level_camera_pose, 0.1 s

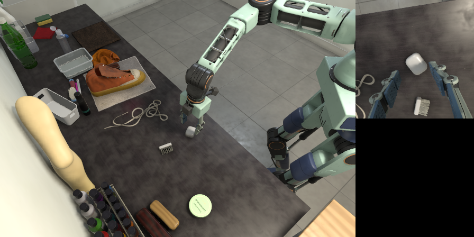R 23 787 577, -9 99 9, 71 12 -69, 61. Camera 1606, -3 79 61, 100 4 0
R506697394491599509571512431061

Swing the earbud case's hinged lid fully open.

R505697395496600505536506407058
